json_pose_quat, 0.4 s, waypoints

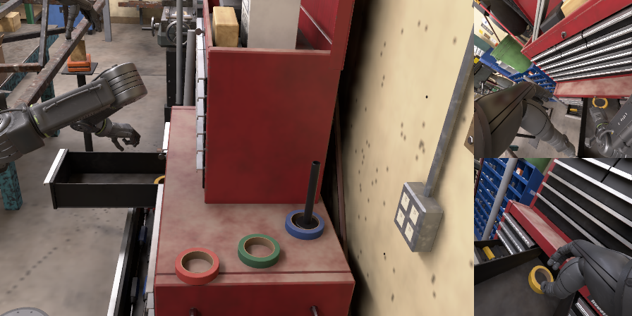R 501 -109 180, 29 3 -96, 90 -36 26, 29, tips 12 19 104, 20 60 105, 6 60 105, -8 33 55, -18 33 50. L 405 -71 567, 0 0 -100, -100 0 0, 81, tips 13 10 103, 18 -89 104, 3 -90 105, -11 -90 102, -24 -88 86. Camera -353 -1263 955, 68 54 -50, 65 -76 5
{"right": {"position": [0.501, -0.109, 0.180], "rotation": [0.069, 0.815, 0.560, 0.131], "gripper": 0.029, "thumb": [0.012, 0.019, 0.104], "index": [0.020, 0.060, 0.105], "middle": [0.006, 0.060, 0.105], "ring": [-0.008, 0.033, 0.055], "little": [-0.018, 0.033, 0.050]}, "left": {"position": [0.405, -0.071, 0.567], "rotation": [0.000, 0.708, -0.706, -0.001], "gripper": 0.081, "thumb": [0.013, 0.010, 0.103], "index": [0.018, -0.089, 0.104], "middle": [0.003, -0.090, 0.105], "ring": [-0.011, -0.090, 0.102], "little": [-0.024, -0.088, 0.086]}}

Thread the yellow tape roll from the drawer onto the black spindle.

{"right": {"position": [0.555, -0.159, 0.044], "rotation": [0.066, 0.816, 0.559, 0.131], "thumb": [0.012, 0.018, 0.104], "middle": [0.005, 0.060, 0.105], "little": [-0.017, 0.033, 0.050]}, "left": {"position": [0.405, -0.072, 0.567]}}
